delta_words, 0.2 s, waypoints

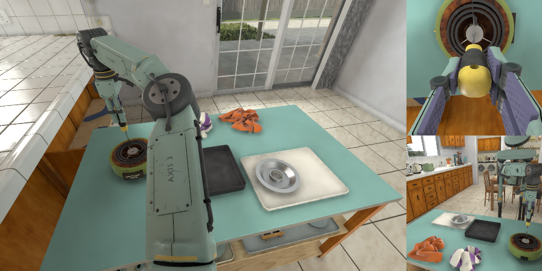R -308 380 571, 0 100 0, 13 0 -99, 31. Base. Head -22 40. Camera 642, 0 64 77, 100 0 0

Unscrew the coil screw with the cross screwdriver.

R right 1 down 6 near 2 tipaway 0 close 31 B500500500
